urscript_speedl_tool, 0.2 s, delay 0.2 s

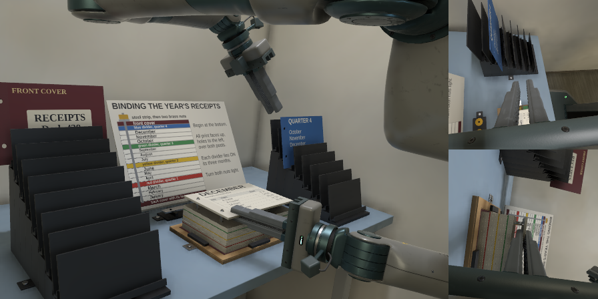R 57 297 749, -83 0 56, 0 -100 0, 4. L 135 91 975, 58 79 17, 63 -32 -71, 14. Base. Camera 383, 2 21 98, 100 -10 0

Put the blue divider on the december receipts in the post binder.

speedl(in_tool([-0.002, 0.000, -0.001, 0.00, 0.00, 0.00]), a=5) # right
rq_move(255) # right
speedl(in_tool([0.187, -0.094, 0.076, 0.10, 0.19, 0.06]), a=5) # left
rq_move(228) # left
set_base([0.000, 0.000, 0.00])
